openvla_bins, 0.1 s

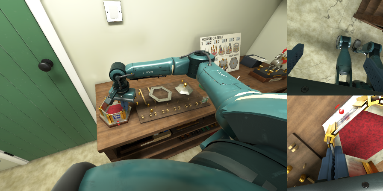R -93 63 539, 1 72 69, -98 -13 15, 2. L -364 161 191, -1 72 69, 87 -33 36, 110. Base. Head -29 43. Camera 481, 0 -73 -69

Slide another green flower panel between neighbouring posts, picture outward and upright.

128 128 128 128 128 128 42 128 128 128 128 128 128 255 128 128 128 128 128
